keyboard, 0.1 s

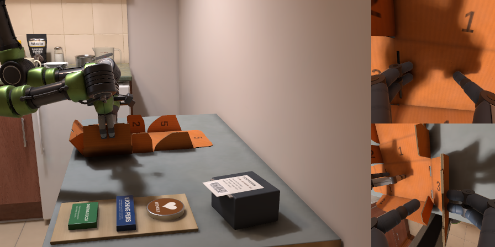R -239 342 1156, -3 91 41, 22 41 -89, 41, tips 0 -29 129, 12 29 131, -12 29 130. L -262 425 1361, 0 100 1, 23 1 -97, 72, tips 0 45 145, 12 -44 146, -12 -44 146. Base. Camera 444, 0 27 96, 100 0 0

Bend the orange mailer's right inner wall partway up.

R> a3 r4 w16 i1 x1 L> x15
